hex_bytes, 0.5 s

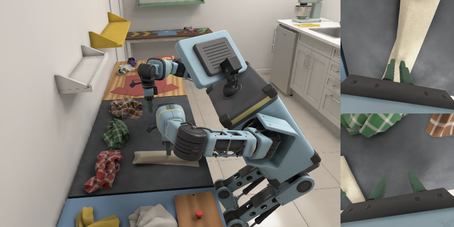R -133 656 1329, 2 100 2, -7 -2 100, 56. L -37 742 1042, 0 100 1, 2 -1 100, 14. Base. Camera 1600, -2 46 89, 100 4 0

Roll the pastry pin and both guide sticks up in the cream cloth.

8008008008008008007CB8078AB832800800800DF2800800800
